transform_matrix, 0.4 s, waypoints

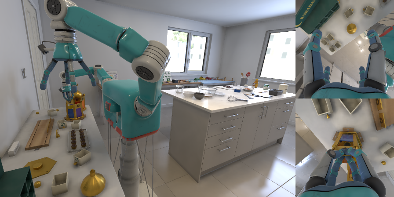R 306 -563 193, -9 6 -99, 15 -99 -8, 1, tips 0 -6 123, 7 0 122, 0 8 123, -8 0 123. L 378 317 483, 0 0 -100, 0 -100 0, 126, tips 0 73 123, 73 0 123, 0 -73 123, -73 0 123. Base. Camera 433 845 577, -54 -80 -27, -83 55 4
right matrix: 0.984 0.150 -0.092 0.306 0.156 -0.986 0.063 -0.563 -0.082 -0.077 -0.994 0.193; gripper: 0.001; thumb: 0.000 -0.006 0.123; index: 0.007 0.000 0.122; middle: 0.000 0.008 0.123; ring: -0.008 0.000 0.123
left matrix: 1.000 0.000 0.000 0.378 0.000 -1.000 0.000 0.317 0.000 0.000 -1.000 0.483; gripper: 0.126; thumb: 0.000 0.073 0.123; index: 0.073 0.000 0.123; middle: 0.000 -0.073 0.123; ring: -0.073 0.000 0.123
base: 0.000 0.000 0.000

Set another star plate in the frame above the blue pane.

right matrix: 0.987 0.153 -0.047 0.306 0.154 -0.988 0.025 -0.561 -0.042 -0.032 -0.999 0.188; gripper: 0.000; thumb: 0.000 0.017 0.106; index: -0.021 -0.003 0.099; middle: 0.001 -0.021 0.101; ring: 0.021 -0.003 0.101
